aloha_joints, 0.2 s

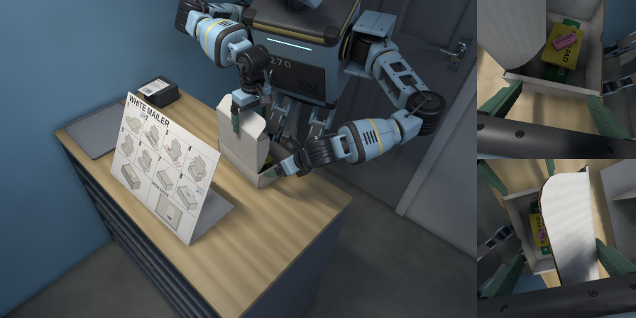R joints 137 4 -101 82 111 -85 6, 489 36 201, 1 -2 -100, 93 -37 1, 104. L joints 110 47 -95 92 -56 67 -78, 498 160 74, -22 -60 -77, -93 36 -1, 100. Torso joints 406. Base. Camera 1184 434 836, -60 -38 -71, -53 85 -2
[1.923, 0.826, -1.651, 1.600, -0.978, 1.177, -1.357, 0.91, 2.399, 0.075, -1.767, 1.428, 1.943, -1.481, 0.105, 0.94, 0.406, 0.000, 0.000, 0.000]

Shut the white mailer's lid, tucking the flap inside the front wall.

[1.917, 0.825, -1.654, 1.601, -0.985, 1.169, -1.358, 0.91, 2.387, 0.064, -1.760, 1.508, 1.931, -1.451, 0.177, 0.94, 0.405, 0.000, 0.000, 0.000]
